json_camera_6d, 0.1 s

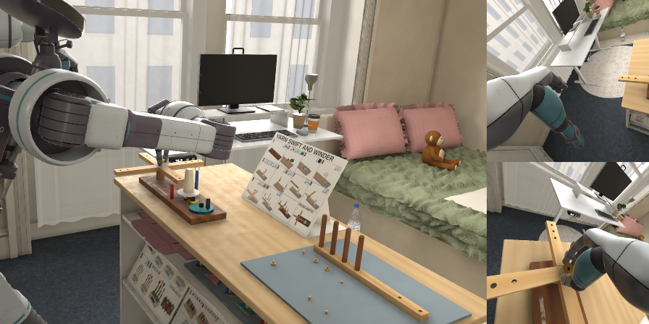R -341 -11 2149, -7 96 29, 6 -28 96, 23, tips 21 36 153, 33 79 154, 9 79 154. L -710 -302 2097, -6 95 29, -19 28 -94, 119, tips 21 14 152, 30 -130 154, 6 -130 154. Base. Camera 755, 7 -95 -29
{"right": {"position": [-0.341, -0.011, 2.149], "rotation": [-0.995, -0.089, 0.037, 0.061, -0.283, 0.957], "gripper": 0.023, "thumb": [0.021, 0.036, 0.153], "index": [0.033, 0.079, 0.154], "middle": [0.009, 0.079, 0.154]}, "left": {"position": [-0.710, -0.302, 2.097], "rotation": [0.980, 0.115, -0.161, -0.187, 0.275, -0.943], "gripper": 0.119, "thumb": [0.021, 0.014, 0.152], "index": [0.030, -0.130, 0.154], "middle": [0.006, -0.130, 0.154]}, "base": [0.000, 0.000, 0.000]}

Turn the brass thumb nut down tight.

{"right": {"position": [-0.341, -0.012, 2.150], "rotation": [-0.889, -0.190, 0.417, 0.453, -0.230, 0.861], "gripper": 0.008, "thumb": [0.022, 0.050, 0.150], "index": [0.032, 0.074, 0.152], "middle": [0.008, 0.075, 0.152]}, "left": {"position": [-0.710, -0.301, 2.098], "rotation": [0.980, 0.115, -0.161, -0.187, 0.275, -0.943], "gripper": 0.119, "thumb": [0.021, 0.014, 0.152], "index": [0.030, -0.130, 0.154], "middle": [0.006, -0.130, 0.154]}, "base": [0.000, 0.000, 0.000]}
